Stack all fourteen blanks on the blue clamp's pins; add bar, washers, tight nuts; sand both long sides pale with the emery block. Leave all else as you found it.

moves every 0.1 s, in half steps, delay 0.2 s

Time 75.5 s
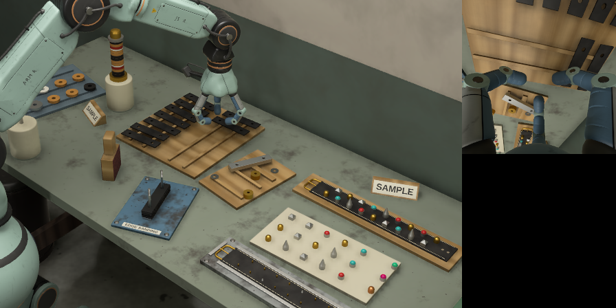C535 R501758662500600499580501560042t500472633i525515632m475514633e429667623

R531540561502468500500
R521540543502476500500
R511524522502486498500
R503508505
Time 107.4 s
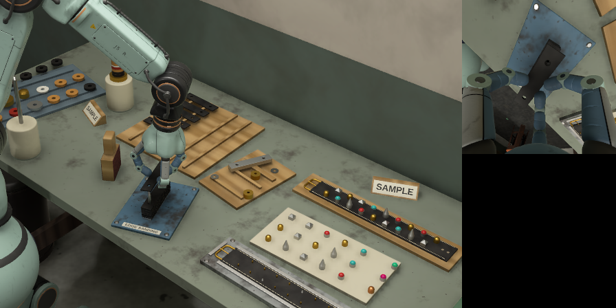C535 R467755593486599503594514470023t500475633i513509630m487509631e405643598

R500502500
R500506500
R500510500
R500516500
R500530500
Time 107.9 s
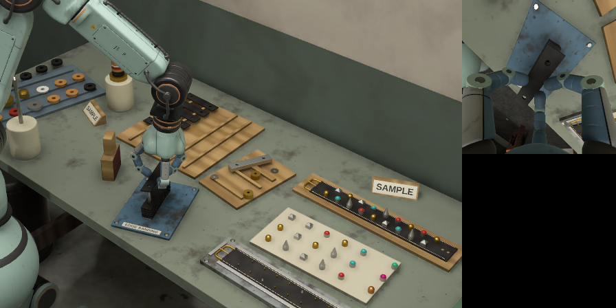C535 R467755593487599503594514470023t500475633i513509630m487509631e406643598

R500540500i499498499
R500540500t500503498i502499500m498499500
R498534500t500499499i508502501m493502501
R498520500t500497500i511505502m489505502
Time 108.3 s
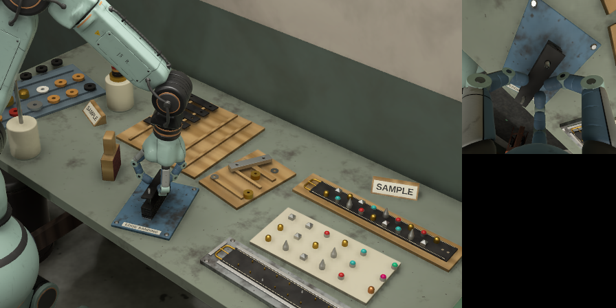C535 R467761593486599503594514470023t500475633i513509630m487509630e409645598

R500506500t500496500i511505502m489505502
Rt500497500
Ri503501501
R500494500m499500500
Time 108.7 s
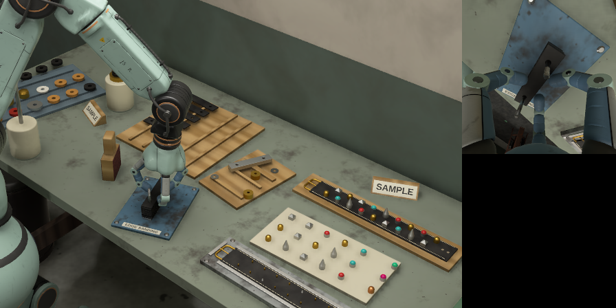C535 R467766593487599503594514470037t500472633i522513632m478513632e412646598

R500466500499500496500
R499436504498498490500
R497428523498490488500
R497440546498482488500
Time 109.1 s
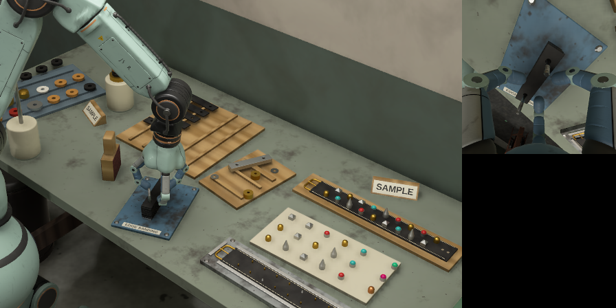C535 R467761593489599503595512470043t500471633i525514633m475515633e406643598

R499466553498478490500
R498490549498478492500
R498500547499480494500
R496502552501480496500
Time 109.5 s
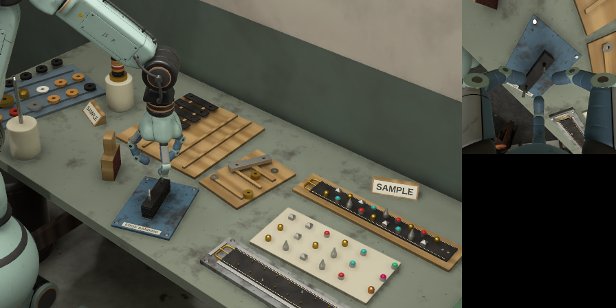C535 R467751600496600500598504481043t500471633i525514633m475514633e397640600

R496504568502472498500
R497506584500464500500
R497510593500462500500
R497512595502462500500
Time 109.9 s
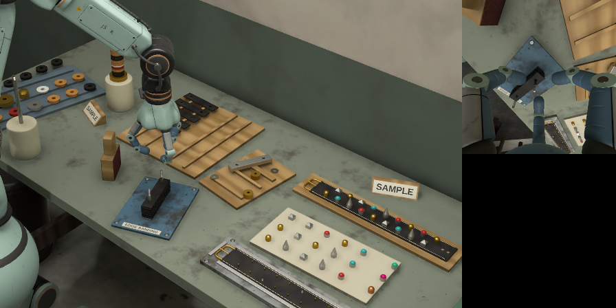C535 R466751615500600499600500502043t500471633i525514633m475514633e396640602

R495512595502462500500
R497512595502460500500
R497514595502460500500
R496516591502462502500
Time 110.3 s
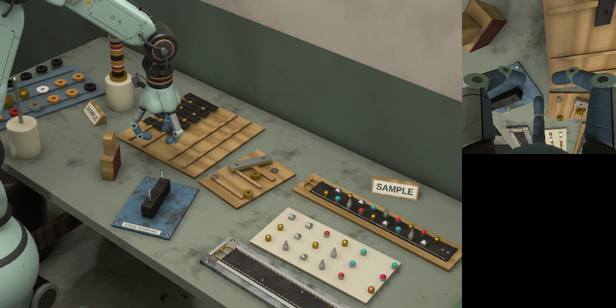C535 R465754636500600499595500531043t500471633i525514633m475514633e400643608

R496518589502462502500
R496520589502462500500
R497526584502462500500
R496532578502462500500
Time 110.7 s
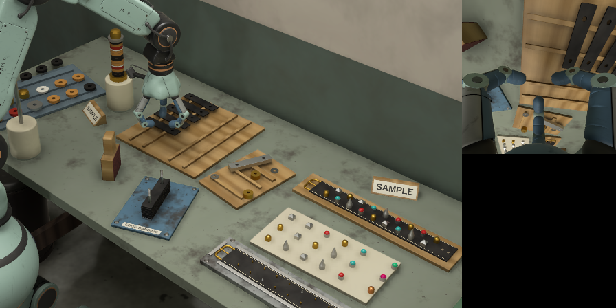C535 R464757656500600499582501557043t500471633i525514633m474514633e405648616

R497538564502466500500
R498540549502470500500
R499526527502482500500
R500508508
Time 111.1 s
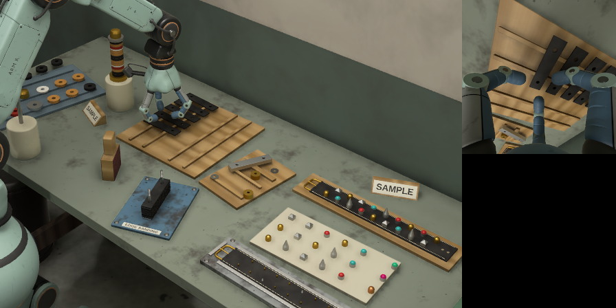C535 R463763670500600499566500575043t500471633i525514633m474514633e409653623

hold
hold
R500512498
R500524498500502500500
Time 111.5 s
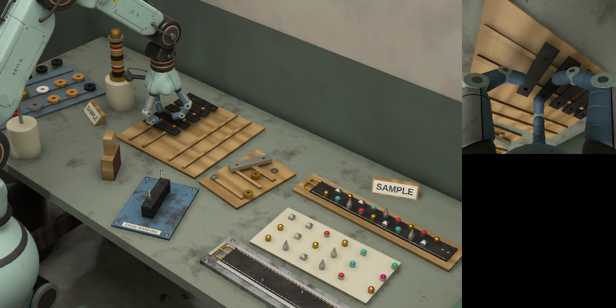C535 R463767673500600500560500580043t500471633i525514633m474514633e411655625

R500524498
R500518500
R500514500
R500510498
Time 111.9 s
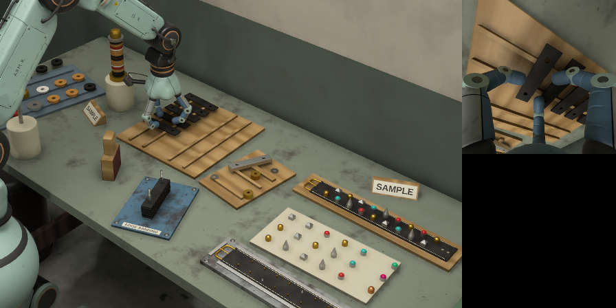C535 R463770673500600500560500580043t500471633i525514633m474514633e412656626

R497504495
R494502491t500506500i495497500m505497500
R497504495i491495500m510495500
R500506502t500505500i495497500m509495500
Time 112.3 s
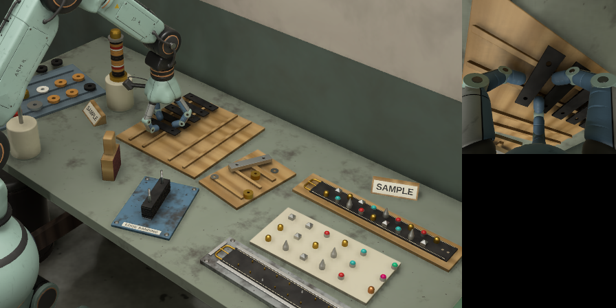C535 R463773672500600500560500580042t500471633i525514633m475514633e412656627

R503506504t500499500m504498500
Rt500500499i499499499m500499499
R500506502t500503498i496497497m502498498
hold
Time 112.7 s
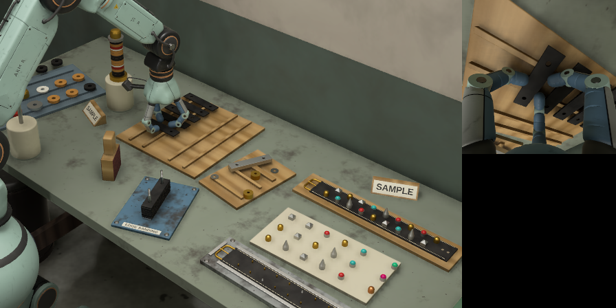C535 R463773672500600500560500580030t500474633i519511633m482511633e412657627

R500502500
R500496500
R500484500
R500458498500502500500t500504499i497496499m502497499
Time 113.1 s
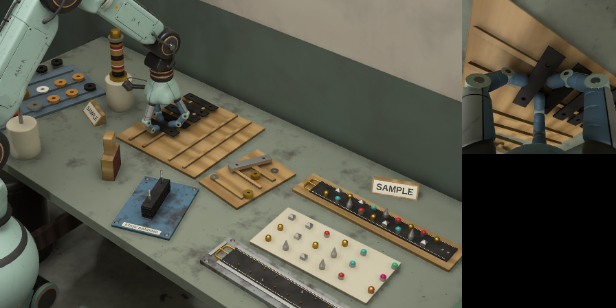C535 R463773672500600500560500580029t500474632i518511632m483511631e412657627

R500436490500506500500t500506498i497496499m503496499
R503432463500516500500i496497498m504497498
R505442436500528500500
R504462422498534500500
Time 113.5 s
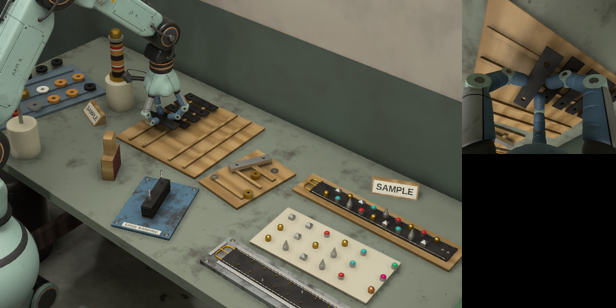C535 R463765672500600500562500578027t500475633i516510631m484510631e409653624

R503480418498536500500
R504488420500536500500
R506488419500538500500
R505488415498538500500
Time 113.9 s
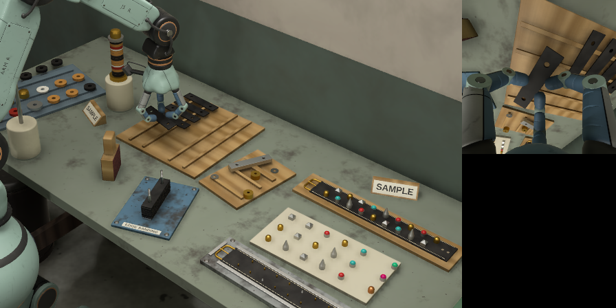C535 R464756656500600500579500562025t500475633i515510631m485510631e404647614

R503490416498538500500
R503490418498536500500
R505490417498536500500
R505492417498538500500
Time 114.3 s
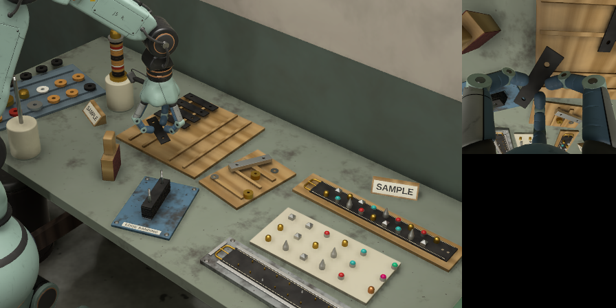C535 R465754638500600500593500537025t500475633i515510631m485510631e399643607

R505494417498538500500
R503496418498536500500
R503498416500538500500
R505500417500538500500
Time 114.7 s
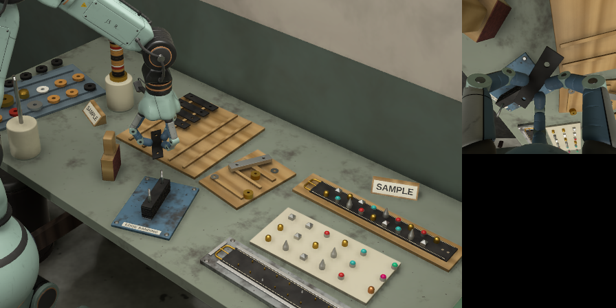C535 R466752620500600500600500510024t500475633i515510631m485510631e396641603

R506504419498536500500
R505504425498532500500
R504504438498526500500
R501502465498516500500
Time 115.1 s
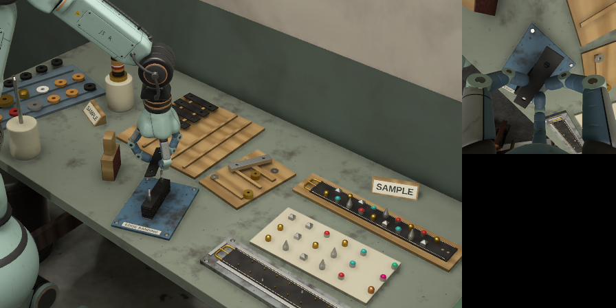C535 R467752602500600501598500482024t500475633i514510631m485510631e396640600

R500502488
hold
hold
R502504502501500506500
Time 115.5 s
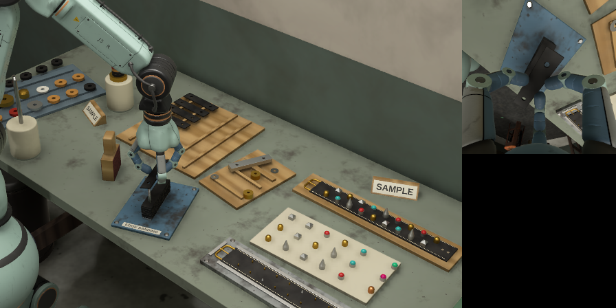C535 R467753593499600500595501469024t500475633i514510631m485510631e397640599

R502508502503500514500
R502510502506498517500
R502510502505498515500
R500506500504500509500
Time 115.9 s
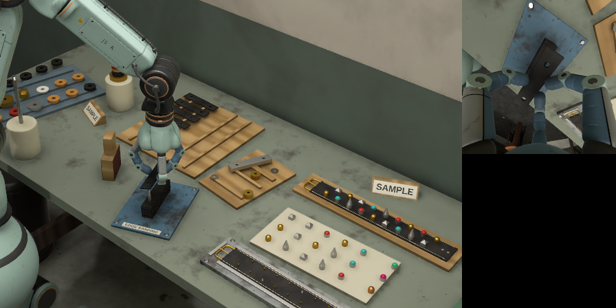C535 R467753593495600501595505469024t500475633i514510631m485510631e400641598

hold
hold
hold
R500502502
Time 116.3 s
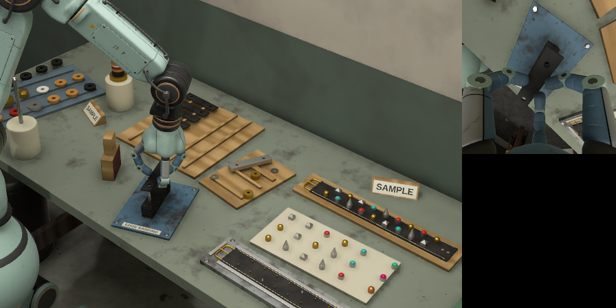C535 R467755593487599504594513470024t500475633i514510631m485510631e405643598

R500506500500498500500
R500510500
R500516500
R500528500
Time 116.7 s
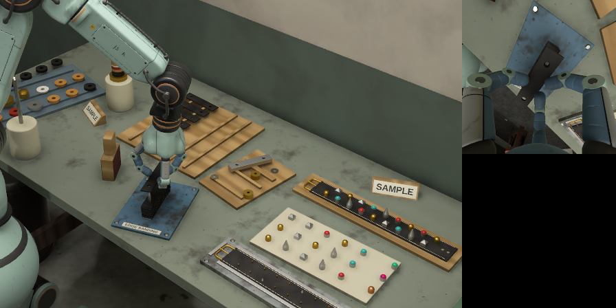C535 R467756593487599504595513471024t500475633i514510631m485510631e405643598

R500536500m502497499
R500536500t500503498i501499500m499499500
R500530500t500499499i506502501m494502501
R500518500t500496500i510504502m490504502
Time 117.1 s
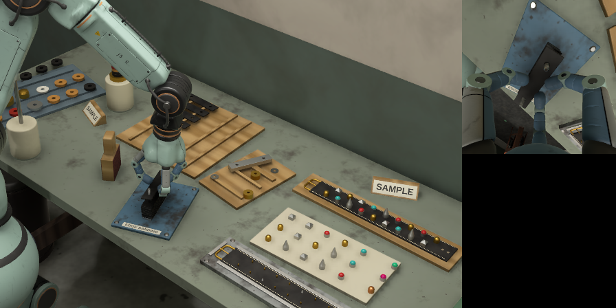C535 R467763593487599504595513471024t500475633i514510630m486510631e410645598

Ri510504502m490504502
Rt500497500
hold
R500494500500500498500
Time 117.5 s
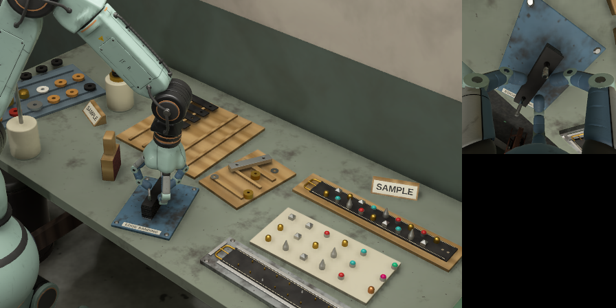C535 R467765593487599504595513471039t500472633i523513632m477513632e411645598

R500466500497500495500
R499438504496498493500
R498432529498490490500
R500444551498482488500
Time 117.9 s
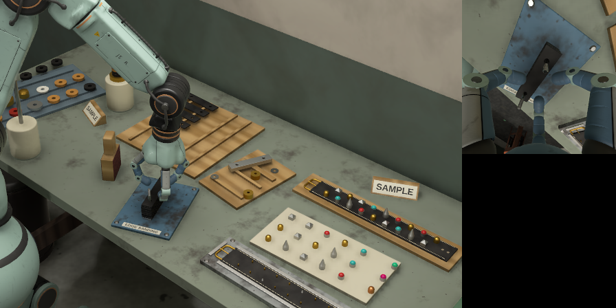C535 R467760593490599503595510471042t500471633i525514633m475514633e408644598

R502468559498480490500
R501490555499480494500
R503502553501480496500
R501502555501480496500
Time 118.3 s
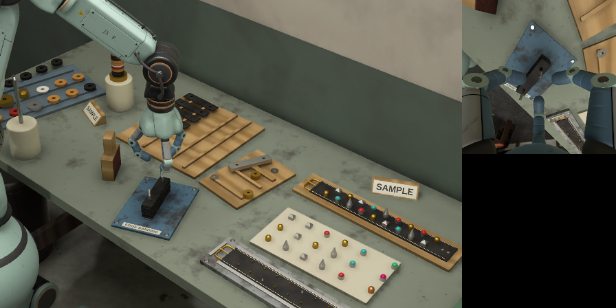C535 R467750604497600500598503483042t500471633i525514633m475514633e397640600

R500504571499474496500
R503508591500466498500
R505510601500462500500
R505512601502462502500
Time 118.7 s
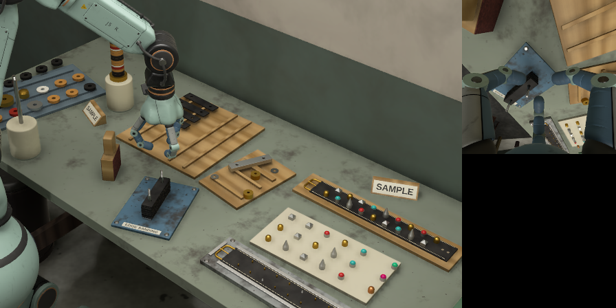C535 R468751618500600499600500501042t500471633i525514633m475514633e397641602

R503512604502462502500
R503514602502462500500
R501514602502462500500
R501514602502462500500
